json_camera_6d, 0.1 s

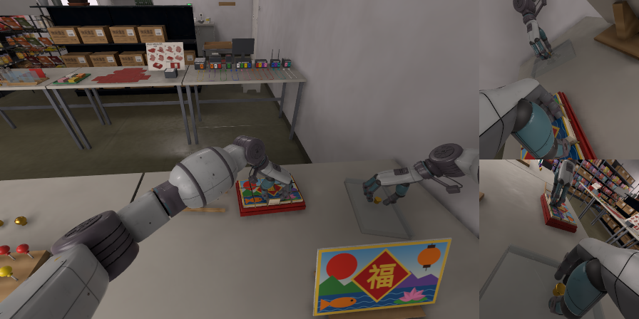R 550 157 790, -1 78 63, -91 -26 32, 34, tips 21 31 153, 30 85 155, 6 85 154. L 136 140 783, -4 75 66, -99 6 -12, 39, tips 21 -27 153, 30 -87 155, 6 -87 155. Base. Camera 679, 0 -77 -63
{"right": {"position": [0.550, 0.157, 0.790], "rotation": [-0.411, 0.572, -0.710, -0.912, -0.262, 0.317], "gripper": 0.034, "thumb": [0.021, 0.031, 0.153], "index": [0.030, 0.085, 0.155], "middle": [0.006, 0.085, 0.154]}, "left": {"position": [0.136, 0.140, 0.783], "rotation": [0.132, 0.660, -0.739, -0.991, 0.059, -0.124], "gripper": 0.039, "thumb": [0.021, -0.027, 0.153], "index": [0.030, -0.087, 0.155], "middle": [0.006, -0.087, 0.155]}, "base": [0.000, 0.000, 0.000]}

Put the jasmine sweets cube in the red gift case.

{"right": {"position": [0.550, 0.159, 0.792], "rotation": [-0.411, 0.572, -0.710, -0.911, -0.262, 0.317], "gripper": 0.034, "thumb": [0.021, 0.030, 0.153], "index": [0.030, 0.086, 0.155], "middle": [0.006, 0.086, 0.154]}, "left": {"position": [0.134, 0.142, 0.787], "rotation": [0.133, 0.629, -0.766, -0.991, 0.089, -0.099], "gripper": 0.025, "thumb": [0.021, -0.038, 0.151], "index": [0.029, -0.079, 0.153], "middle": [0.006, -0.083, 0.154]}, "base": [0.000, 0.000, 0.000]}
